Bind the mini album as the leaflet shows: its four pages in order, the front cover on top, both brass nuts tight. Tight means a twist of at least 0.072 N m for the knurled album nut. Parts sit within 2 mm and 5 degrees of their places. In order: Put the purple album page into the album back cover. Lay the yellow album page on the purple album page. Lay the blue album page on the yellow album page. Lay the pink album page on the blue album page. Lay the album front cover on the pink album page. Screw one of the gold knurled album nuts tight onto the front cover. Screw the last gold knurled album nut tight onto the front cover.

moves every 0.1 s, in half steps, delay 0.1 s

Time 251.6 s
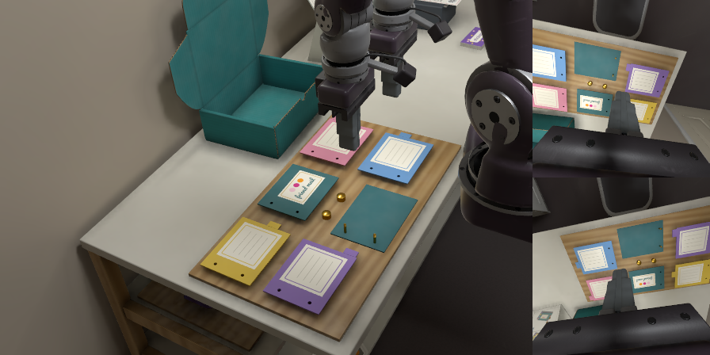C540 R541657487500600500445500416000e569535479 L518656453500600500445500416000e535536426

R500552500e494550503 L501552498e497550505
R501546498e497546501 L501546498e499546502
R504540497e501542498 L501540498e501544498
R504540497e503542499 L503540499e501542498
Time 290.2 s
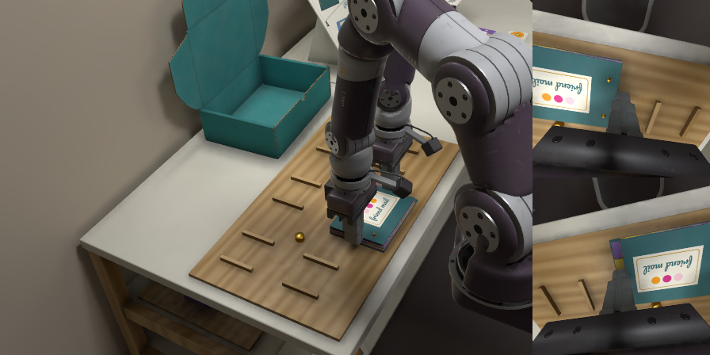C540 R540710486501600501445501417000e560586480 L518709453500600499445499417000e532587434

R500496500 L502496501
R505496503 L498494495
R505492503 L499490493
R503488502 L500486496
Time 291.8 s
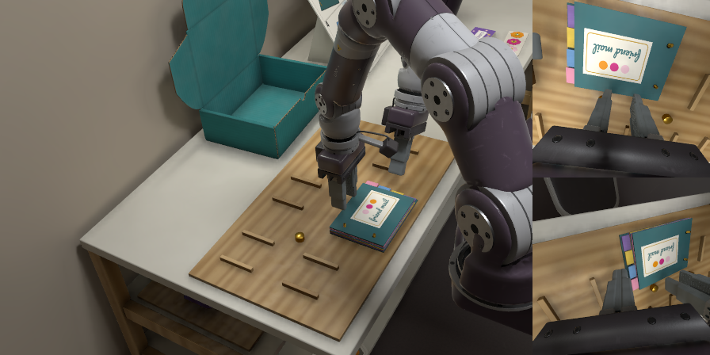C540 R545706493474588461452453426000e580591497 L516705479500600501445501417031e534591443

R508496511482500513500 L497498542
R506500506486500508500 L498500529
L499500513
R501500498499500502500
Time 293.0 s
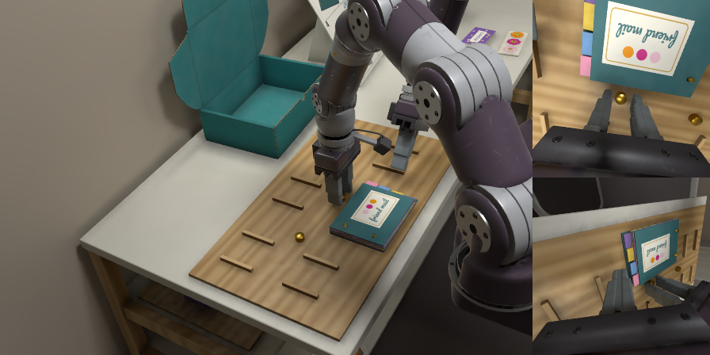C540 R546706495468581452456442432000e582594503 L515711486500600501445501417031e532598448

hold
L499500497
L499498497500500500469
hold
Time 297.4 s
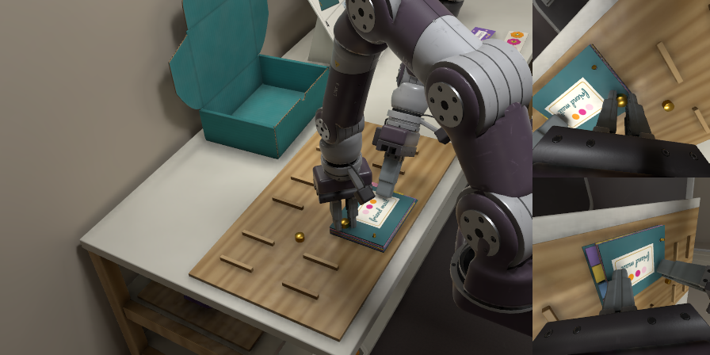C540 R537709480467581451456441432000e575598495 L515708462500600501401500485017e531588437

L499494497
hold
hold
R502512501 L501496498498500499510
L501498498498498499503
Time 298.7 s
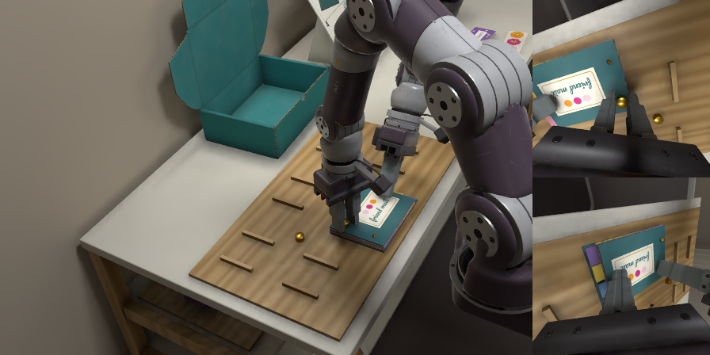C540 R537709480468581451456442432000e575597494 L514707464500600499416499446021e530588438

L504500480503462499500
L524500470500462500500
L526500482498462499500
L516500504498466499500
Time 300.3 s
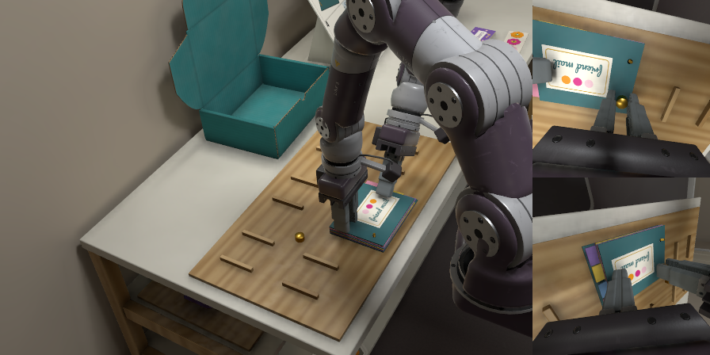C540 R537709480468581451456441432000e575597494 L514708463501600499445500417020e530589437

L510500483
L530498475
L529498484
L517498503
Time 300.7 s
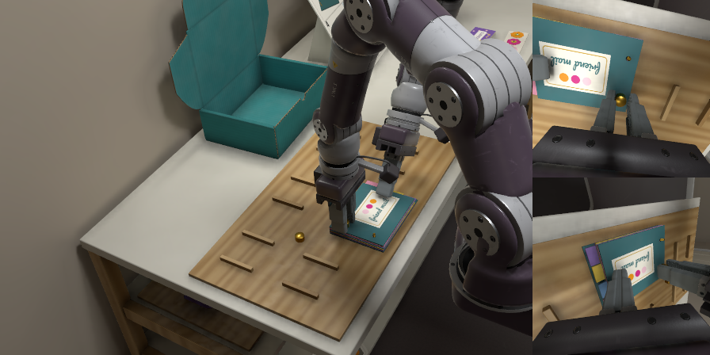C540 R537709480468581451456441432000e575597494 L516708461500600500445500417021e531588436

L492500518
L472500526
L470500517
L482500499
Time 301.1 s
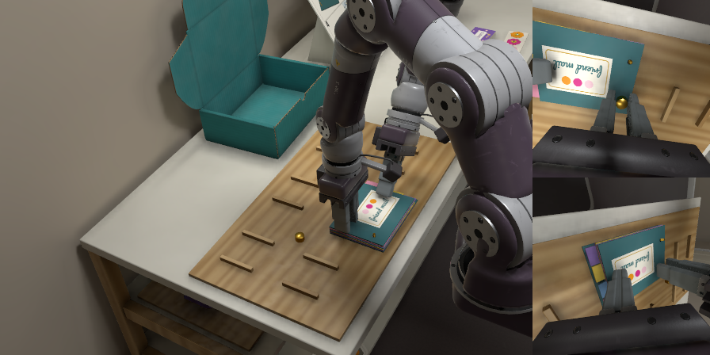C540 R537709480468581451456441432000e575597494 L514707463501600499445500417020e530589437

L508500482
L529500477
L531500485
L517500503
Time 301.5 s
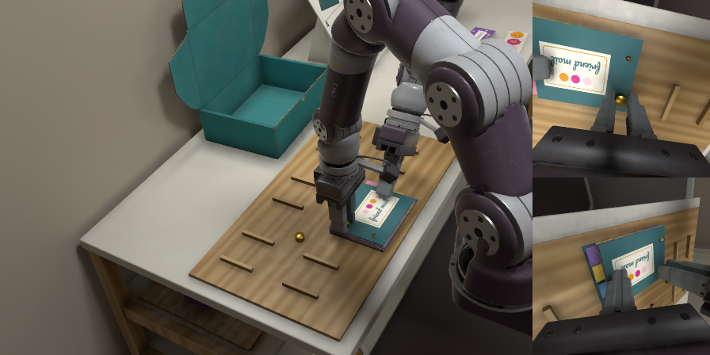C540 R537709480468581451456441432000e575597495 L516708461500600500445501417020e532587436

L489500519
L470500525
L470500517
L484500500
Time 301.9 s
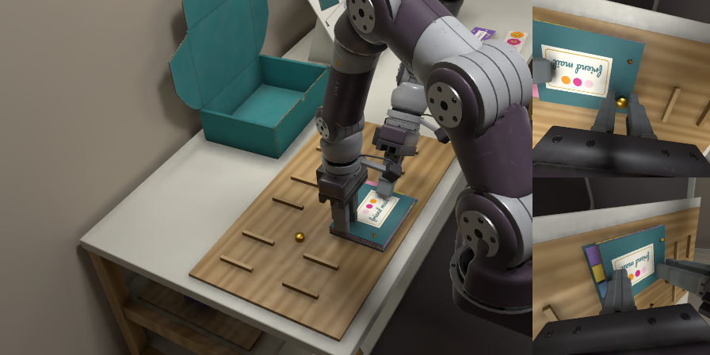C540 R537709480468581451456441432000e575597494 L514708463501600499445500417020e530589437

L508498482
L528498474
L532498484
L518500501
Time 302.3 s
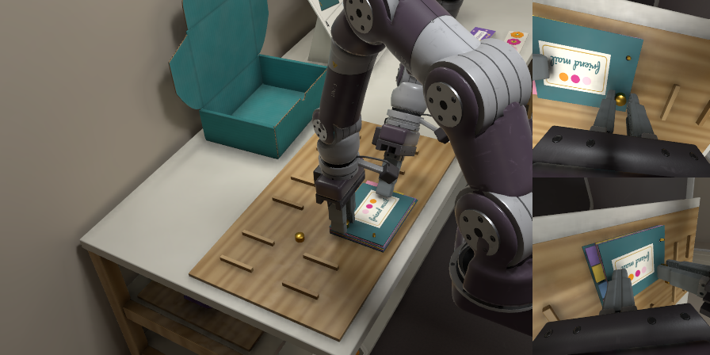C540 R537709480468581451456441432000e575597495 L516708461500600500445501417020e532587436

L489500519
L469500526
L471500516
L485500498
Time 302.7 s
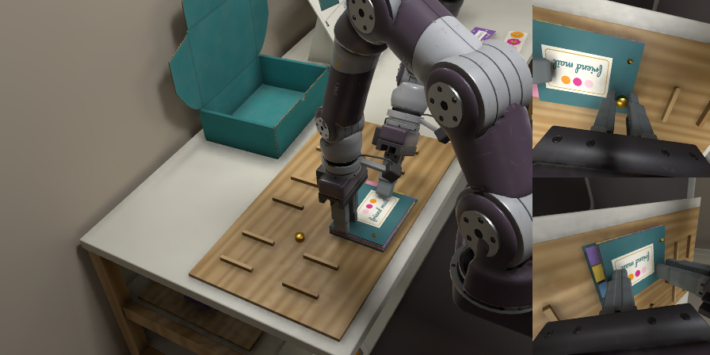C540 R537709480468581451456441432000e575597495 L515708463501600499445500417021e530588437

L510500483
L528498474
L529498484
L517500503
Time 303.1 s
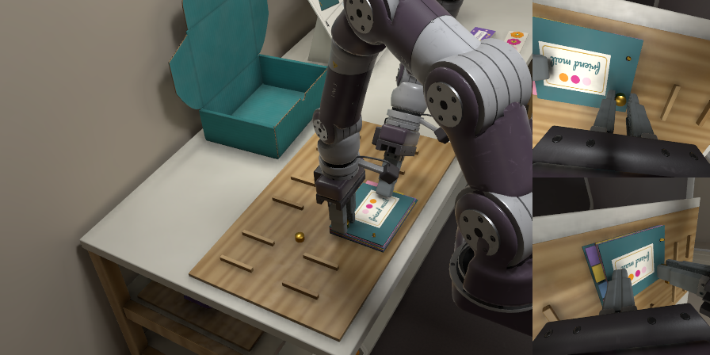C540 R537709480468581451456441432000e575597495 L516708461500600500445501417021e531587436

L492500518
L470500525
L471500516
R501512498 L482500499
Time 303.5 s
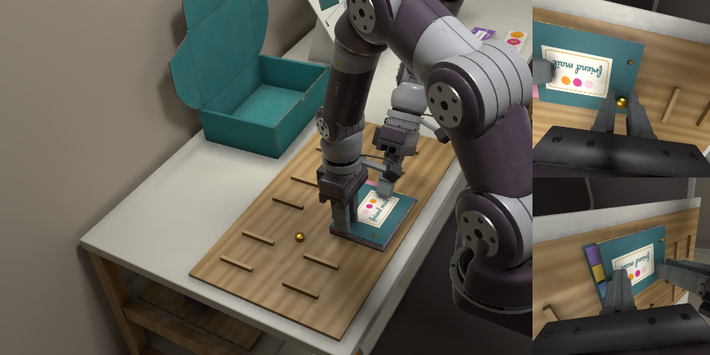C540 R537709480468581451456442432000e575597495 L515708463501600499445500417020e531588437

L508500482
L528500474500498500500
L530500480498486499500
L516502495498470499500
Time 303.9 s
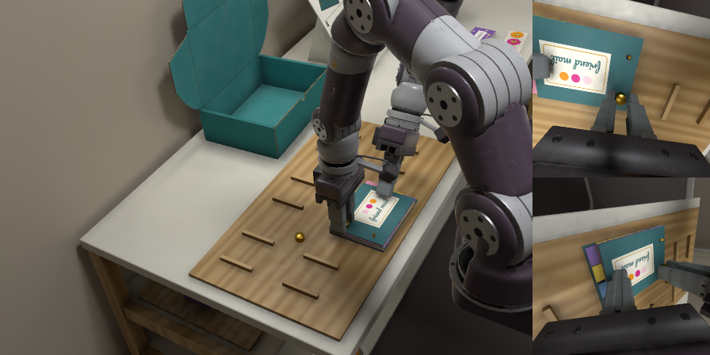C540 R537709480468581451456441432000e575597495 L516708461500600501446501416020e531587436

L499502506498462499500
L485500510498464499500
L487500507498478499500
L495500504500492500500
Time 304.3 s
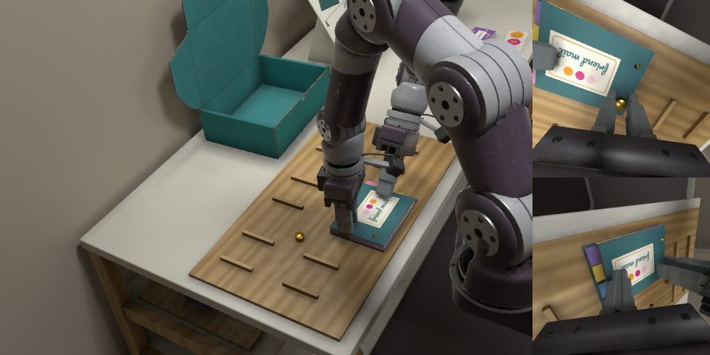C540 R537709480468581451456441432000e575597494 L516708462501600500466500406020e531588436

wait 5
L499500502
hold
hold
L501500503500500500480
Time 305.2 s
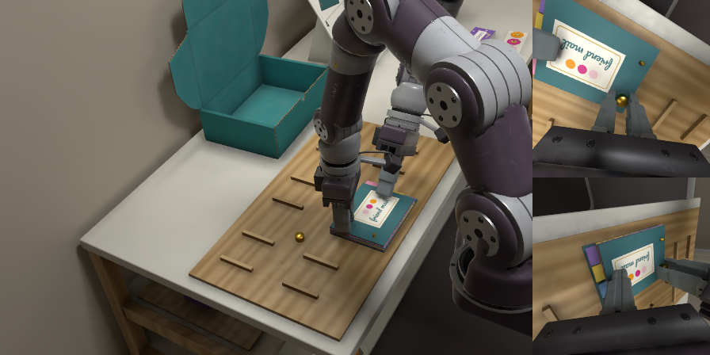C540 R537709480468581451456441432000e575597494 L515708462501600500469500405020e530588437

L500500500
hold
hold
L499498502500524500500
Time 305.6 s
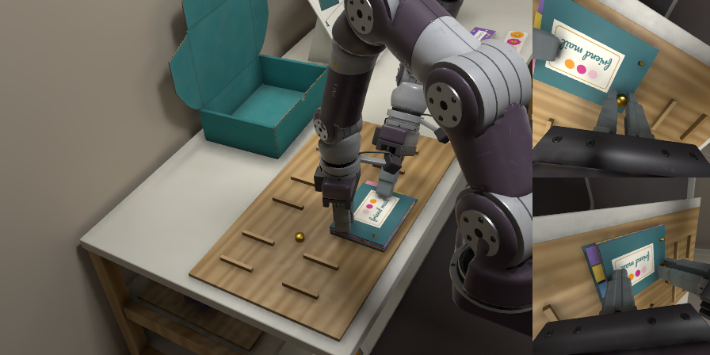C540 R537709480468581451456441432000e575597494 L515708462501600500469500405017e530588437

L499498502500568500500
L499498502500600500500
L499498502502612501500
L499498502502598501500
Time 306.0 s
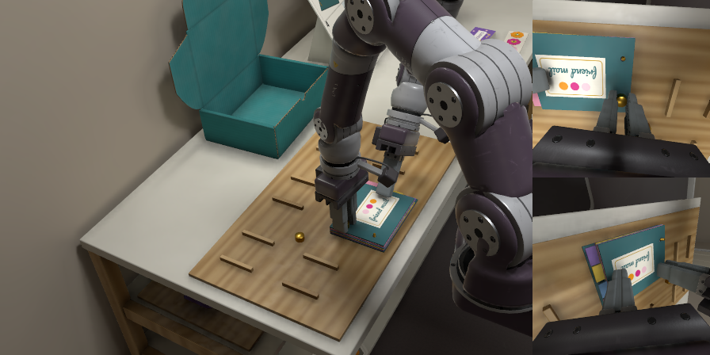C540 R537709480468581451456441432000e575597494 L515708462501600499427500432016e531588437

R500500500500500500500 L500500500500490500500
hold
hold
hold
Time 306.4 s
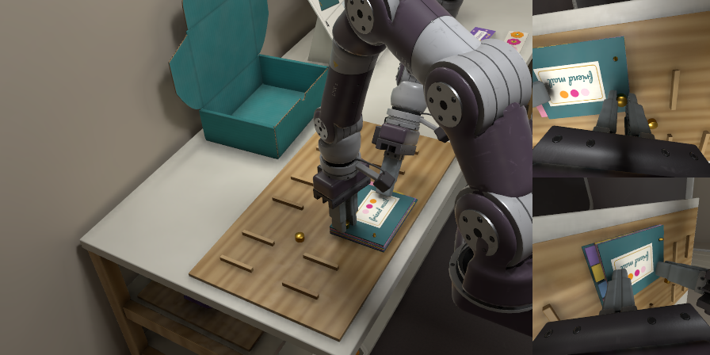C540 R537709480468581451456441432000e575597495 L515708462500600499423500436017e531588437

hold
L500500500500532500500
L500500500500560500500
L500500500500548500500
hold
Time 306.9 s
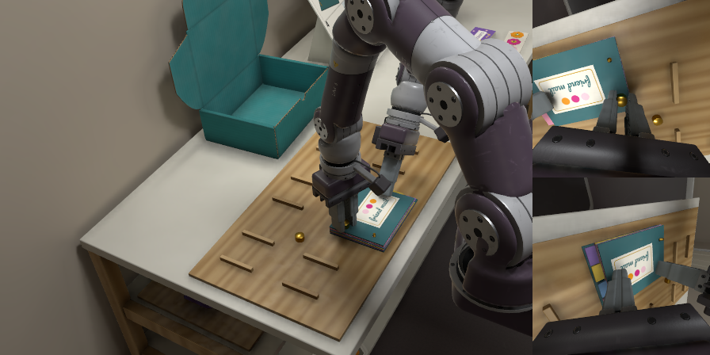C540 R537709480468581451456441432000e575597495 L515708462500600499409500458017e531588437

L501500498500504500500
hold
hold
L501500498500500500514
hold
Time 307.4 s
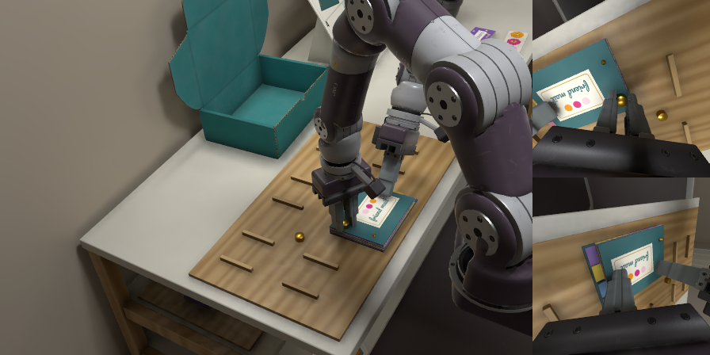C540 R537709480468581451456441432000e575597494 L515708462500600499408500461017e531588437

hold
hold
L500496500
L500484500
L498474499
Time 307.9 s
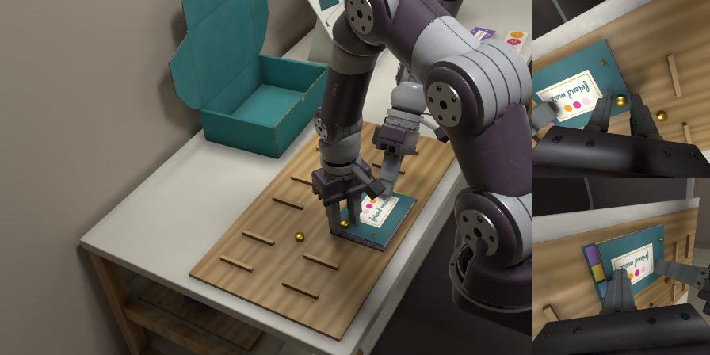C540 R537709480468581451456441432000e575597495 L515708462500600499408500461031e531588436

L490476497500492500500
L479486497500482500500
L458492497500468500500
L441498495502454501500
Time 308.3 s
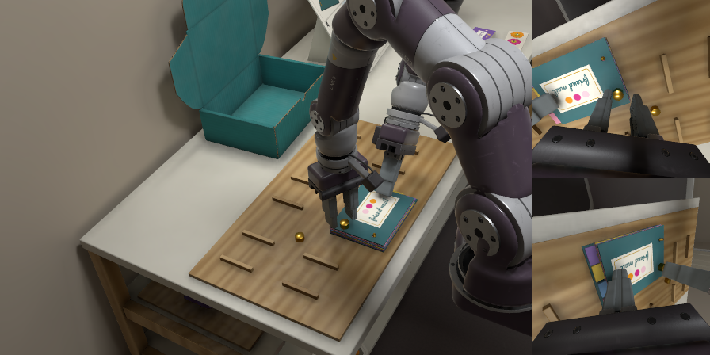C540 R537709480468581451456441432000e575597494 L512704462500600499412500453031e529586434

L431500492501446503500
L429502492499444502500
L441506495499454502500
L456510496501466503500
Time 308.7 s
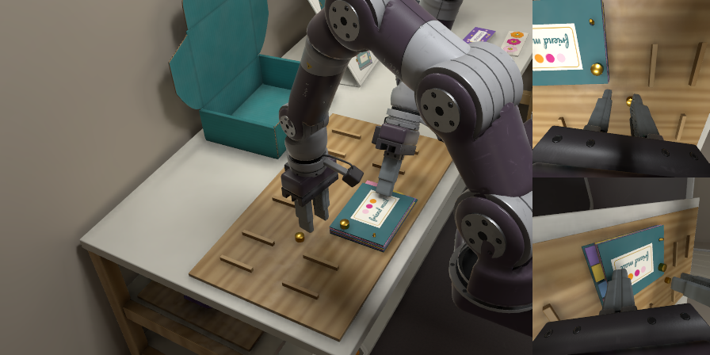C540 R537709480468581451456441432000e575597494 L499704461500600499432500427031e523588432

L479506497501482503500
hold
hold
L501500498
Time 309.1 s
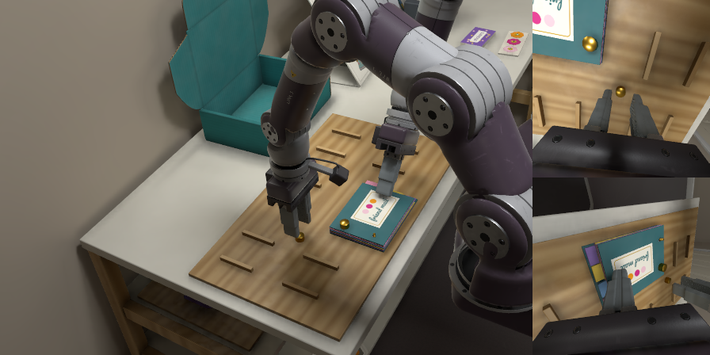C540 R537709480468581451456441432000e575597494 L493705461500600500445500417031e520590432

hold
hold
hold
L501498498
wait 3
L503510499501500498500
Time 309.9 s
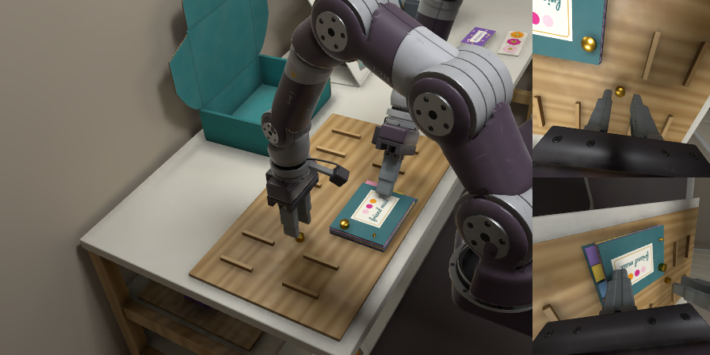C540 R537709480468581451456441432000e575597495 L493705460499600500444499417031e520590432

L502522501
L502530501
L502530501
L503522499
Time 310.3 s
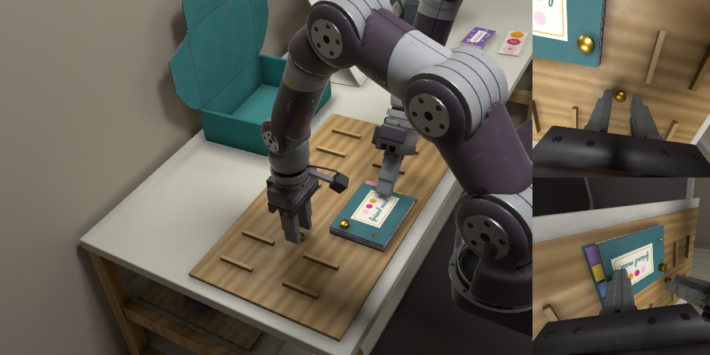C540 R537709480468581451456441432000e575597495 L493711461500600500444500417031e518594434

L501514498
hold
hold
hold
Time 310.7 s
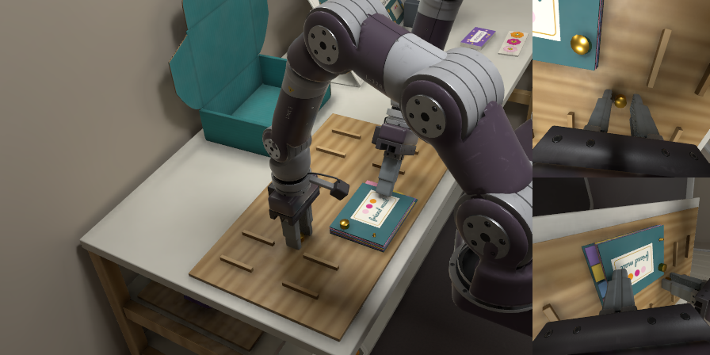C540 R537709480468581451456441432000e575597495 L493713460500600500444500417031e517596435

L500498500500498500469
hold
L503498499500500500500
hold
hold
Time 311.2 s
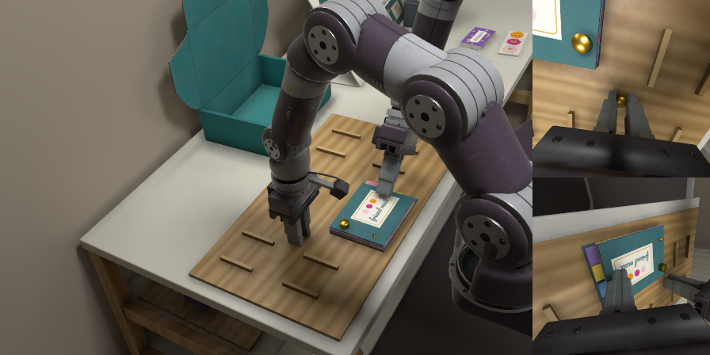C540 R537709480468581451456441432000e575597495 L493713461500600500445500417017e517596435

L500500500
hold
hold
L501498498
L501492498
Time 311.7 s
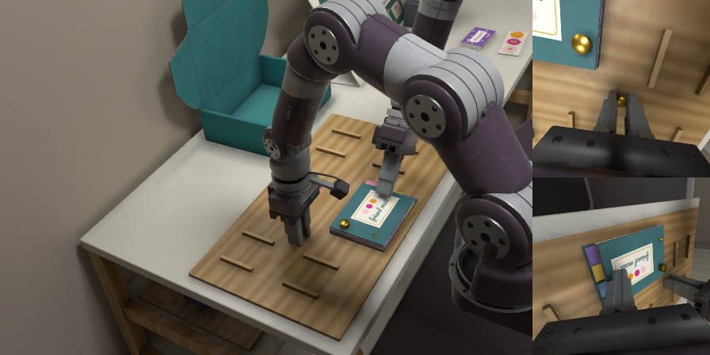C540 R537709480468581451456441432000e575597495 L493713461500600500445500417017e517596435

L501480498
L505466498
L517458498
L536462493
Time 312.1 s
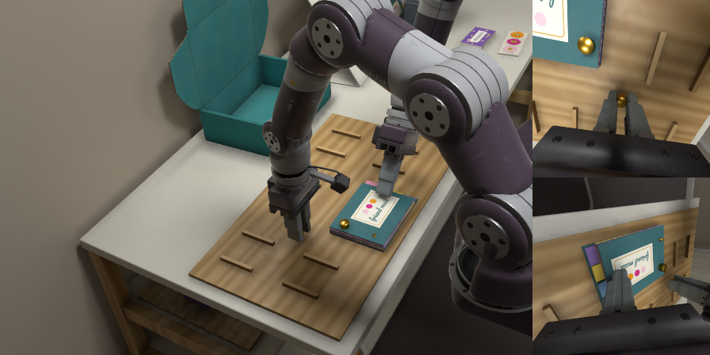C540 R537709480468581451456441432000e575597495 L495707460500600500445500417017e520591433

L560472487
L580484483
L595494482
L598498481
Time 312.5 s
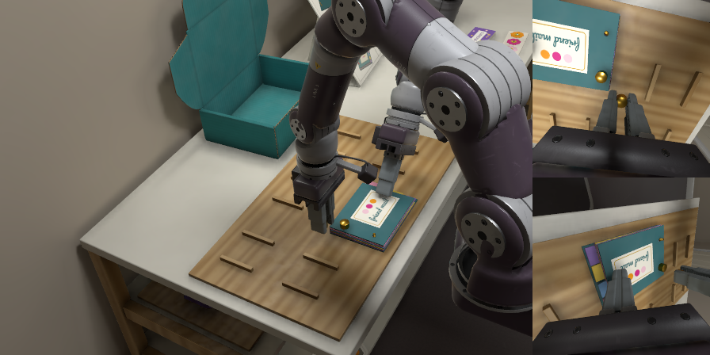C540 R537709480468581451456441432000e575597495 L507703458500600500445500417017e526586431

L593500481
L578500484
L557502488
L533504493
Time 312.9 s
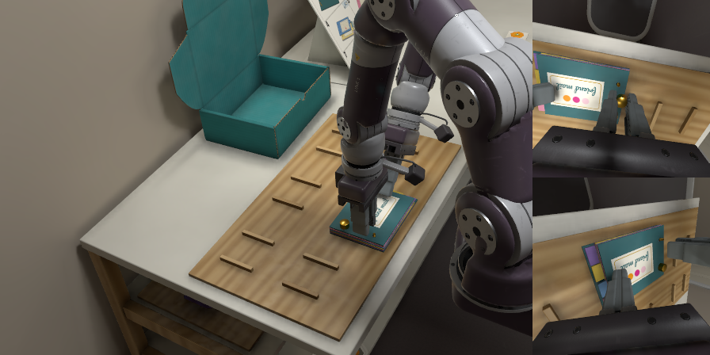C540 R537709480468581451456441432000e575597495 L526703454500600500445500417017e538582431

L514508496
L503508499500500500500
hold
hold
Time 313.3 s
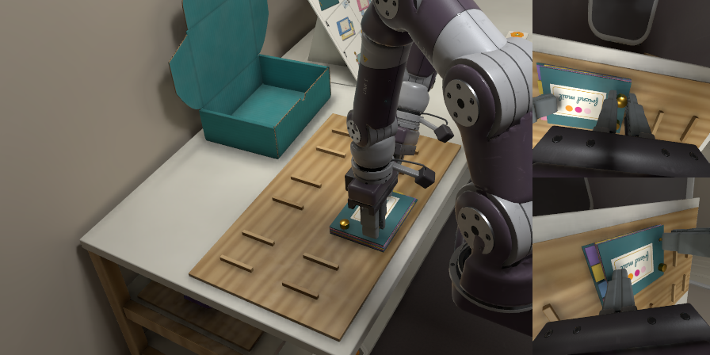C540 R537709480468581451456441432000e575597495 L527705454500600500445500417017e538582432

hold
R500506500503500499500 L502502501
R500510500504500497500 L502508501
R500516500504500497500 L502512501
R500520500 L500514500500506500500
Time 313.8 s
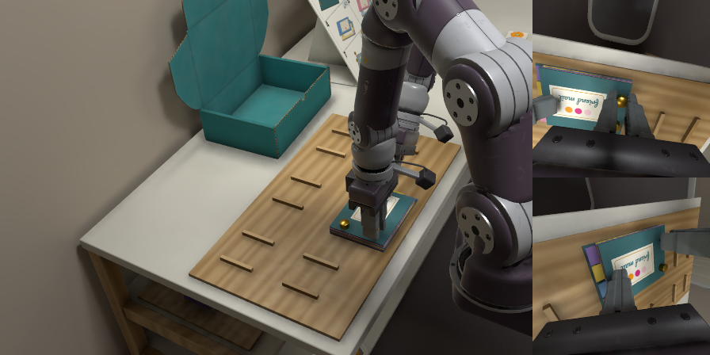C540 R537709480468581451455442432000e575597494 L528706454500600500445500417017e538583433

R500520500 L500510500500546500500
L500506500500580500500
L500502500500564500500
hold
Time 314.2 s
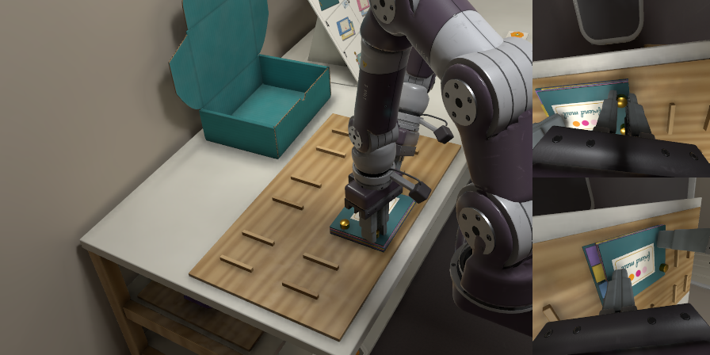C540 R537709480468581451456442432000e575597495 L528708454500600501417500444017e537585434

L500500500498506499500
hold
L500500500500500500500
hold
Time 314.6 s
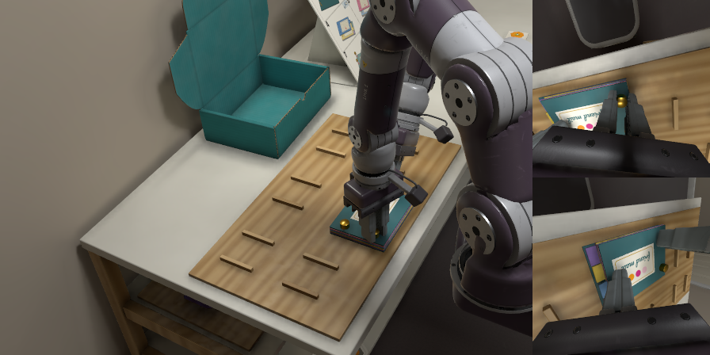C540 R537709480468581451456442432000e575598495 L528708454500600501416500446017e537585434

hold
L500502500
L500504500498508499500
L500504500500546500500
L500504500500580500500
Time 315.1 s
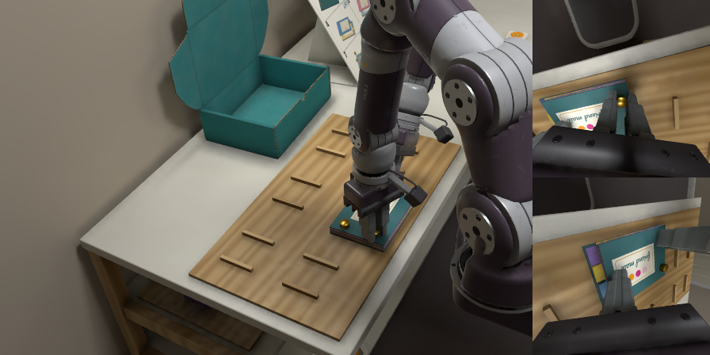C540 R537709480468581451456442432000e575598495 L528708454500600500413500451017e537585434

L500504500498564499500
L500504500498528499500
hold
hold
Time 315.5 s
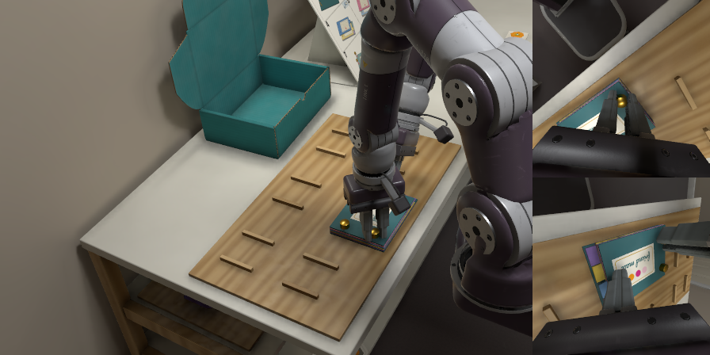C540 R537709480468581451456442432000e575598495 L528708454500600500401500485017e537585434

L500498500
L500494500
hold
hold
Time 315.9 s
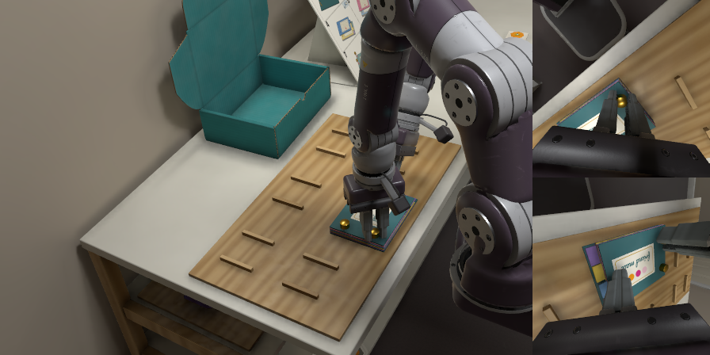C540 R537709480468581451456441432000e575598495 L528708454500600500401500485017e538585434

R500516500 L500496500500500500510
R500514500 L501498498500496500503
R500512500 L503500490500484500500
R500512500 L504502484498470499500
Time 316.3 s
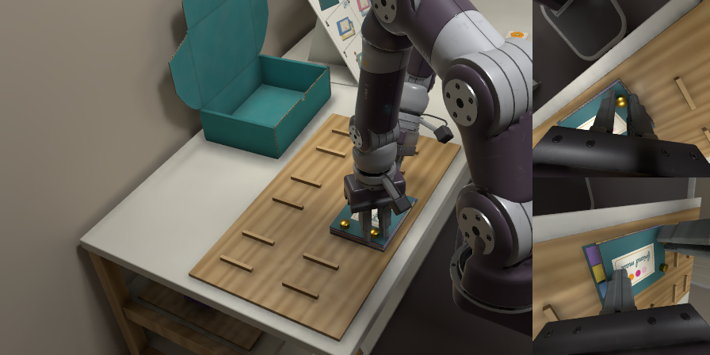C540 R537709480468581451456442432000e575597495 L528707454500600501402500483020e538584434

R500512500 L509500489498462499500
L508500502498462499500
L497500521500462500500
L487500536500462500500
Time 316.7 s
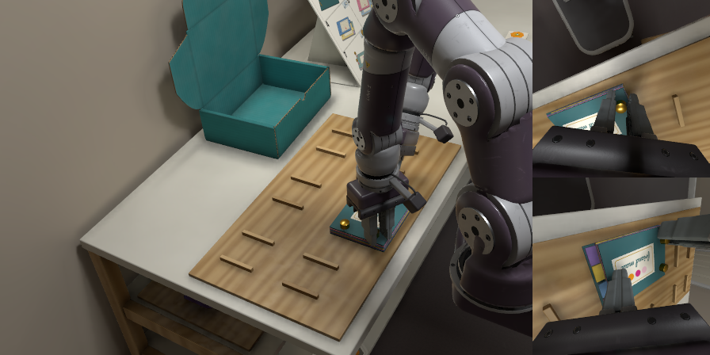C540 R537709480468581451456442432000e575597494 L529708453500600499411500454021e538584434

L478500527500462500500
L482500504501462498500
L504500480503462499500
L524500470500462500500
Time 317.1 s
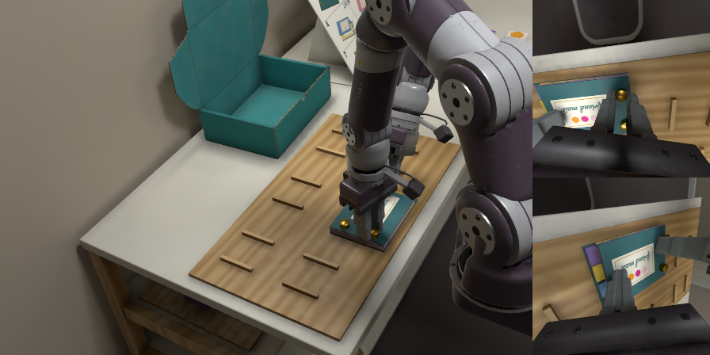C540 R537709480468581451456442432000e575597494 L526708456500600500425500434021e536585435

L527500481498462499500
L516500504498466499500
L491500520500478500500
R500512500 L472500526
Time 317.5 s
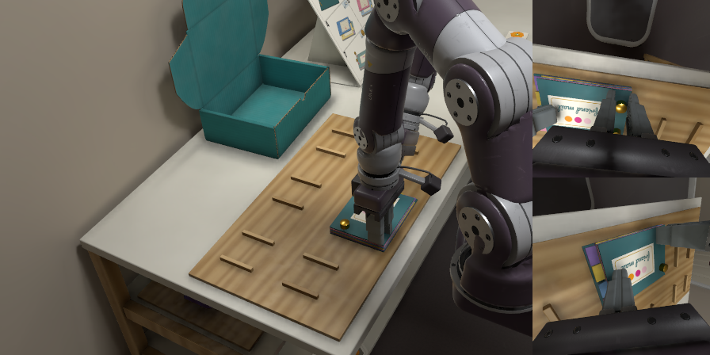C540 R537709480468581451456442432000e575597494 L529708454501600500445500417021e538585434

L470500517
L482500499
L508500482
L530500475
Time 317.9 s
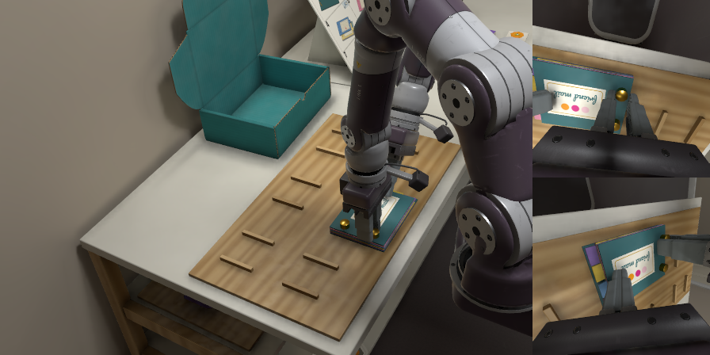C540 R537709480468581451456442432000e575597494 L526708455500600501445501416021e536585434

L529500484
L517500503
L491500520
L470500525
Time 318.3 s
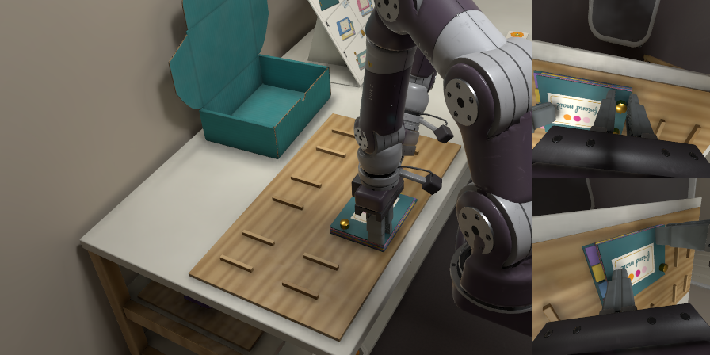C540 R537709480468582452456442432000e575597494 L529708454500600500445500416021e538585434

L468500516
L482500499
L510500483
L530500475
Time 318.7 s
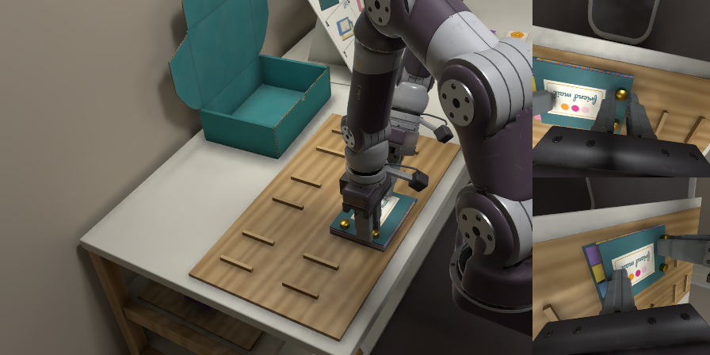C540 R537709480468581451456442432000e575597494 L526708455500600501445501416021e536585434

L529500484
L515500502
L491500520
L470500525
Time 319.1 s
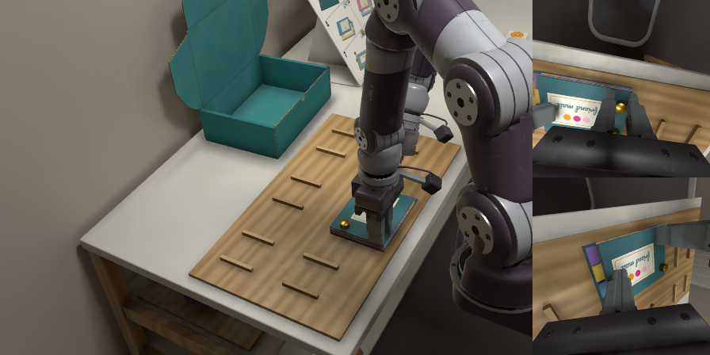C540 R537709480468581451456442432000e575597494 L530708453500600500445500416021e539584434

L470500517
L484500500
L508498482
L528498474
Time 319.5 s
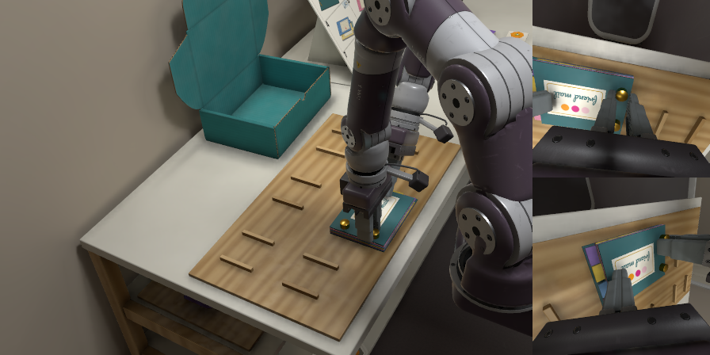C540 R537709480468581451456442432000e575597494 L525708455500600500445501416021e536585434

L532500484
L517500503
L489500519
L469500526
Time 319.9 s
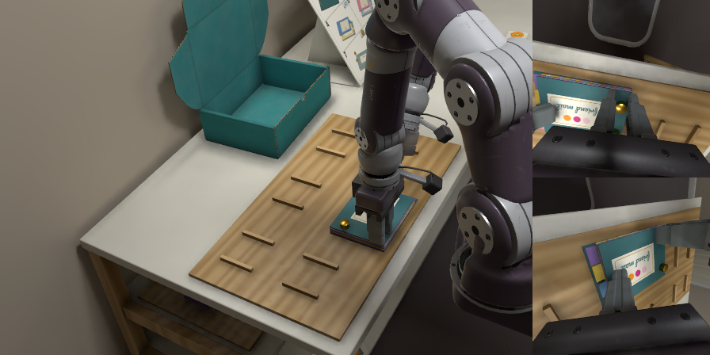C540 R537709480468581451456442432000e575597494 L530708453500600500445500416021e539584434

L470500517
L482498499
L508498482
L530500475
